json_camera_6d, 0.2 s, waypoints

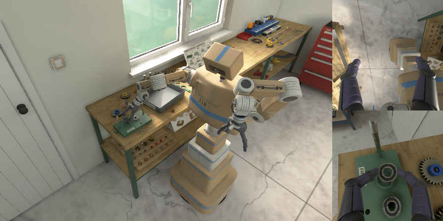R -300 61 1554, -58 76 29, -45 -59 67, 40, tips 0 -28 145, 0 29 146. L 320 146 1021, 0 75 66, -69 -48 54, 126, tips 0 75 146, 0 -74 147. Base. Camera 1151, 0 -75 -66
{"right": {"position": [-0.300, 0.061, 1.554], "rotation": [-0.678, -0.256, -0.689, -0.453, -0.592, 0.666], "gripper": 0.040, "thumb": [0.000, -0.028, 0.145], "index": [0.000, 0.029, 0.146]}, "left": {"position": [0.320, 0.146, 1.021], "rotation": [-0.721, 0.458, -0.520, -0.693, -0.480, 0.538], "gripper": 0.126, "thumb": [0.000, 0.075, 0.146], "index": [0.000, -0.074, 0.147]}, "base": [0.000, 0.000, 0.000]}

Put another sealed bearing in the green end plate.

{"right": {"position": [-0.297, 0.064, 1.550], "rotation": [-0.675, -0.252, -0.694, -0.462, -0.590, 0.663], "gripper": 0.026, "thumb": [0.000, -0.015, 0.142], "index": [0.000, 0.009, 0.140]}, "left": {"position": [0.319, 0.146, 1.021], "rotation": [-0.721, 0.457, -0.521, -0.693, -0.481, 0.538], "gripper": 0.126, "thumb": [0.000, 0.075, 0.146], "index": [0.000, -0.074, 0.147]}, "base": [0.000, 0.000, 0.000]}
